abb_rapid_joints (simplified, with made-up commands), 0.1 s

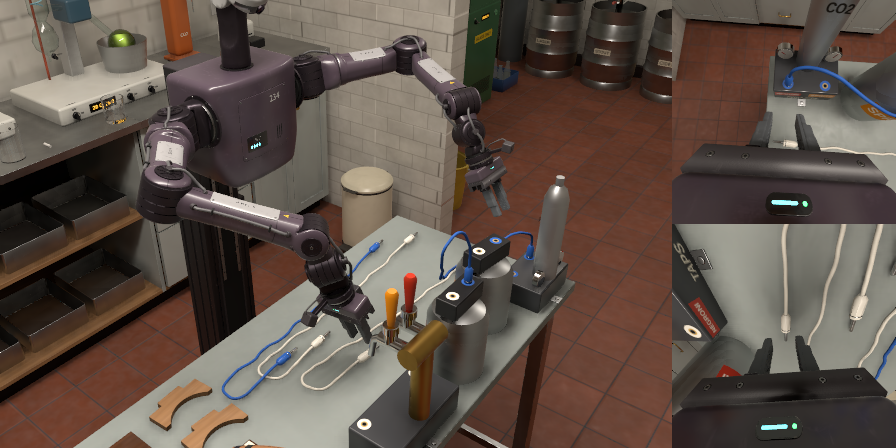R joints 95 47 -112 88 -51 10 44, 572 -195 74, 18 30 -94, -98 3 -17, 32. L joints 101 60 -107 94 -54 -12 -60, 629 321 163, 53 -2 -85, -4 -100 0, 32. Torso joints 762. Base. Camera 1248 -1088 1041, -54 66 -52, 78 63 -2
T_ROB_R: MoveAbsJ [94.5,46.6,-112.1,88.2,-51.4,9.6,44.2], v10, fine, tool0;
T_ROB_R: g_MoveTo 32.2;
T_ROB_L: MoveAbsJ [100.8,60.4,-107.2,94.4,-54.2,-12.0,-60.4], v10, fine, tool0;
T_ROB_L: g_MoveTo 32.4;
Set_torso [761.7];
Set_base [0.0,0.0,0.0];

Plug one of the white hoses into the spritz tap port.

T_ROB_R: MoveAbsJ [92.7,47.7,-111.4,88.8,-49.6,7.7,47.8], v80, fine, tool0;
T_ROB_L: MoveAbsJ [102.0,58.9,-108.7,94.9,-57.0,-11.6,-56.0], v100, fine, tool0;
Set_torso [762.5];
Set_base [-0.1,0.0,0.0];
